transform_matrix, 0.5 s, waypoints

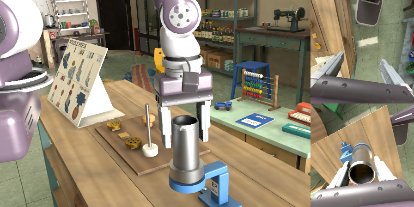R -22 -482 1023, 0 0 -100, -2 100 0, 62. L 347 -39 1193, 0 0 -100, 0 100 0, 94. Base. Camera -552 -321 1287, 92 -19 -33, -22 -97 -6
right matrix: -1.000 -0.019 0.005 -0.022 -0.019 1.000 0.001 -0.482 -0.005 0.000 -1.000 1.023; gripper: 0.062
left matrix: -1.000 0.000 0.000 0.347 0.000 1.000 0.001 -0.039 0.000 0.001 -1.000 1.193; gripper: 0.094
base: 0.000 0.000 0.000

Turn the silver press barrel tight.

right matrix: -0.997 -0.076 0.002 -0.022 -0.076 0.997 -0.004 -0.482 -0.001 -0.004 -1.000 1.022; gripper: 0.040
left matrix: -1.000 0.000 0.000 0.347 0.000 1.000 0.000 -0.039 0.000 0.000 -1.000 1.193
